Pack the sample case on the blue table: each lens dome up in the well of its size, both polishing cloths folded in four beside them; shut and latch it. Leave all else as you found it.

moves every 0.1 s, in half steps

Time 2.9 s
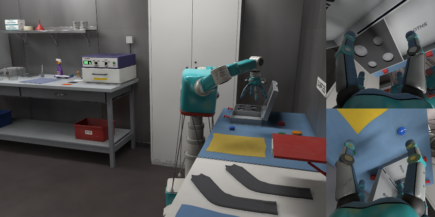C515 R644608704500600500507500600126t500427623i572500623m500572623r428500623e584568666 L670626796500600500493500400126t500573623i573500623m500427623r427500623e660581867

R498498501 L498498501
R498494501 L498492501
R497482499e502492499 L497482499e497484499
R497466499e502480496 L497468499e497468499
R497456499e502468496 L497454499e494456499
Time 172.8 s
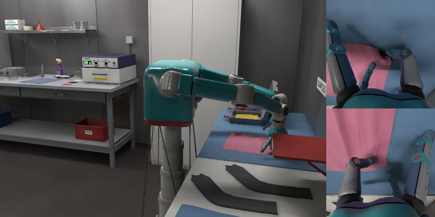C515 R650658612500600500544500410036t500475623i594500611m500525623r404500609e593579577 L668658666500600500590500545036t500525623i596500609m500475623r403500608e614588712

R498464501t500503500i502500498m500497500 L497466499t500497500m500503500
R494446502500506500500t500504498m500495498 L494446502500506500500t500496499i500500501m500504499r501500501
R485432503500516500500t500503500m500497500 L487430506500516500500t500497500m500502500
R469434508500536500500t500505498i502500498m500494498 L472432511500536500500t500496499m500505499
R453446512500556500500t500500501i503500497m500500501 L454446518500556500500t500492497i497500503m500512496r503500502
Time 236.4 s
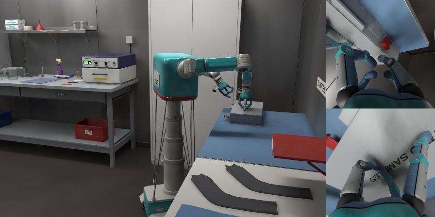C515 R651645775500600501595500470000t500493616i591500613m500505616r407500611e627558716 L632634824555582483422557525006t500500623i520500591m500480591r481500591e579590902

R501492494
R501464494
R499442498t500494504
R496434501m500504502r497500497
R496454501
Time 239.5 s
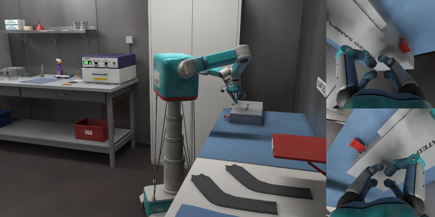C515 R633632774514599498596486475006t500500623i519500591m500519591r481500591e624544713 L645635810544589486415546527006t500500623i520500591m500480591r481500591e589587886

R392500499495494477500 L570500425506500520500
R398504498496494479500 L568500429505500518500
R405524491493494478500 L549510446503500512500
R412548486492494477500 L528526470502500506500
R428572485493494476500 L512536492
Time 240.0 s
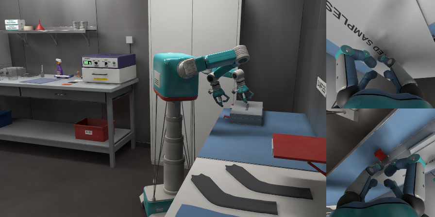C515 R608640772535593494592464482006t500500623i519500591m500519591r481500591e625545728 L658639796532594489410534528006t500500623i520500591m500480591r481500591e595583858

R450588482493494476500e504596590 L503538501
R470568486496496483500 L500538500
R488526496 L500536500
L497530502501500502500
R502498499 L498522501t500507505
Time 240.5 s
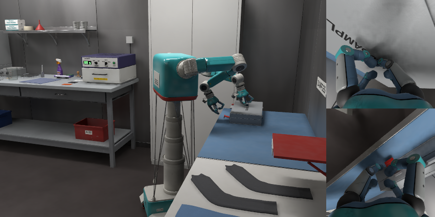C515 R602651770545589493588455485006t500500623i519500591m500519591r481500591e626560741 L658646796533594489411535528000t500489615i520500591m500480591r481500591e594587856

Lt500509507
Lt500511508
Lt500513509
Lt500515510
Lt500516511
Lt500518512
Lt500520513
R504500499 Lt500522514
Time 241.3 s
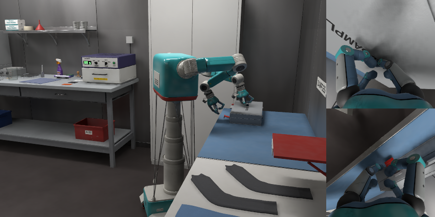C515 R603652770545589493588455485006t500500623i519500591m500519591r481500591e626560740 L659646796533594489411535528000t500488615i520500591m500480591r481500591e594587856

Lt500524514
Lt500524513
Lt500527514
Lt500529514
R503504501501500497500 Lt500530514
R515524505498500489500 Lt500531514
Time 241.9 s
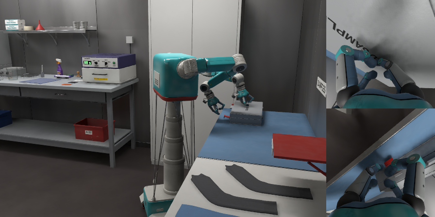C515 R604653770546588493587453485006t500500623i519500591m500519591r481500591e626560741 L659645795534593489411536528000t500490617i520500591m500480591r481500591e594587856

R527540508495500482500 Lt500533514
R533540507497500481500 Lt500533514
R533528502498500487500 Lt500535514
R533512495 Lt500537514
R529498493 Lt500537514
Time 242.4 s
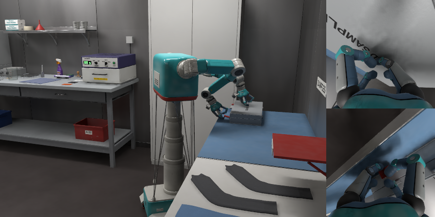C515 R611661771556582490581443486006t500500623i519500591m500519591r481500591e625568745 L659645795534593488411536528000t500493618i520500591m500480591r481500591e594587856

R520484494 Lt500538514
R509476496 Lt500539514
R508472497 Lt500540514
R509474496 Lt500540514
R512476497t500501500 Lt500541514
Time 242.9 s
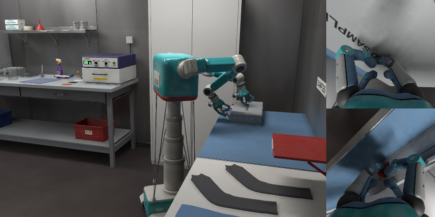C515 R615655769556582491581443486006t500500623i519500591m500519591r481500591e626561741 L660645795534593488411536528001t500494619i520500591m500480591r481500591e594587856

R515478497
R517480496
R520484494 Lt500540514
R520488494
R517492493
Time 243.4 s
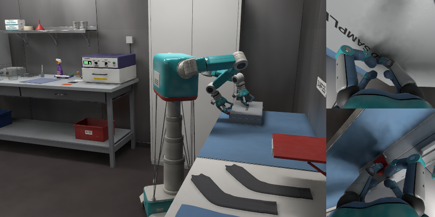C515 R620651768556582491581443486008t500498625i519500591m500519591r481500591e626556737 L660645795534593488411536528000t500494620i520500591m500480591r481500591e594586856

R520492494
R522492493501500497500
R525492491t500505497 Lt500540513
R529494490t500507496
R534496490t500509495
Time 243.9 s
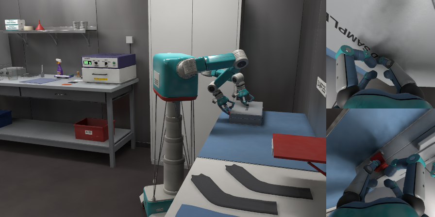C515 R622649767555583492582444487017t500489628i519500591m500519591r481500591e626553734 L659644795535593488411537528001t500494620i520500591m500480591r481500591e594587856

R536496489
R533500488t500515493
R525502491t500518492
R507506496497502495500t500521491
R488506500t500522490
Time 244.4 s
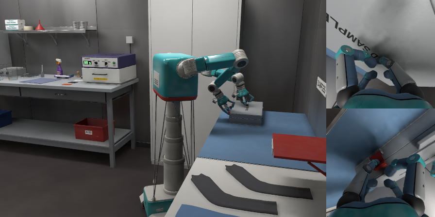C515 R622649767555583491582444487016t500490627i519500591m500519591r481500591e626553733 L659644795534593488411536528001t500494620i520500591m500480591r481500591e594587856

R474504508t500522489
R465490509t500519490e496502534
R468460502t500518489 Le493520490
R480436494t500514490
R488432489t500497502
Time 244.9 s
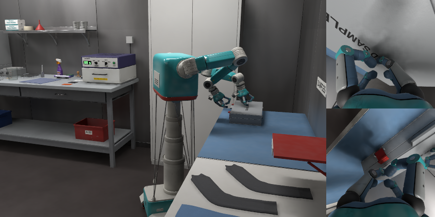C515 R615642768557582491581443487000t500513615i519500591m500519591r481500591e625549738 L659644795534593488411536528001t500495620i520500591m500480591r481500591e594587856

R492440488t500491506
R496462493t500490507
R501486497t500492505
R502496499
Lt500539513
hold
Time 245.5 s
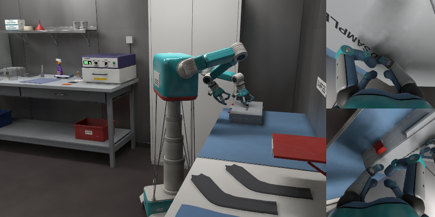C515 R614634766557582491581443487005t500501623i519500591m500519591r481500591e624542735 L659644795534593488411536528001t500495620i520500591m500480591r481500591e594587856

hold
R503464501 L496504505
R503432501 L494482506
R500438500e473430489 L489476509t500538510
R496462501e468432514 L486484512t500529506
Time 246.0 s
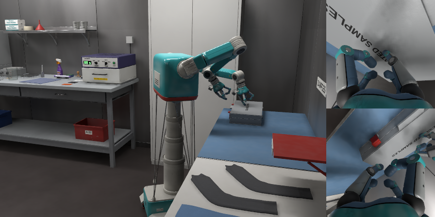C515 R614623766556582491581443487006t500500623i519500591m500519591r481500591e620532732 L658640796533594489411535529025t500519630i520500591m500480591r481500591e595585858

R494472506500498500500e438400558 L488486515t500524503
R499472503e391368596 L490484514t500510502
R501470497e370378600 L488482515t500503500
R499468496499502498500e370412586 L487478513t500486498
R501462497e346428587 L483472518t500474494
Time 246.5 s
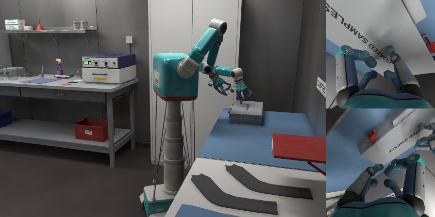C515 R614616766557582491581442487006t500500623i519500591m500519591r481500591e593503753 L656635800532594489410534529031t500525632i520500591m500480591r481500591e595583863

R502450499500502500500e326442578 L475466531t500475493
R498442501e349458547 L467462541t500482494
R496458501e411478518 L460456548t500489495
R499482498e469492504 L458452552
L456450557
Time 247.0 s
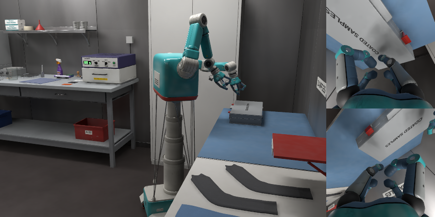C515 R614606766557582491581443487006t500500623i519500591m500519591r481500591e562494763 L646624812532594489410534528007t500501624i520500591m500480591r481500591e593580879

L456450557
L466462539
L482480517
L495494503
hold
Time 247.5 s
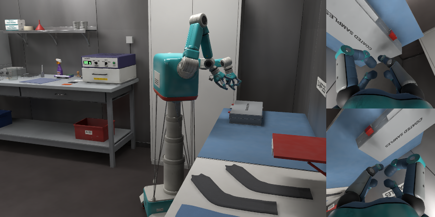C515 R614606766557582491581443487006t500500623i519500591m500519591r481500591e562494763 L640618819532594489410534528006t500500623i520500591m500480591r481500591e590577889

hold
hold
hold
hold
L498496501
R497498499e481504515
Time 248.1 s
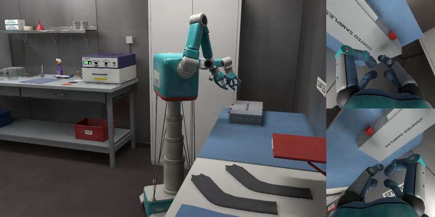C515 R614606766557582491581443487006t500500623i519500591m500519591r481500591e562494763 L640618819532594489410534528006t500500623i520500591m500480591r481500591e590577889

Re478506517 L496496501
R496496501 L496496501
hold
hold
hold
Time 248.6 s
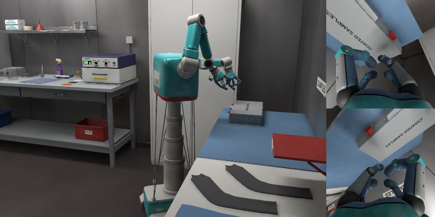C515 R614606766557582491581443487006t500500623i519500591m500519591r481500591e559494765 L640618819532594489410534528006t500500623i520500591m500480591r481500591e590577890

hold
hold
hold
hold
hold
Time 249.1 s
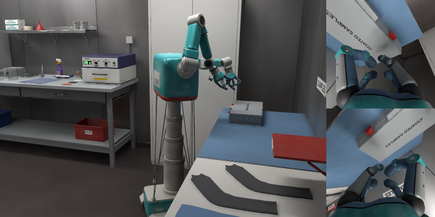C515 R614606766557582491581443487006t500500623i519500591m500519591r481500591e559494765 L640618820532594489410534528006t500500623i520500591m500480591r481500591e590577890

hold
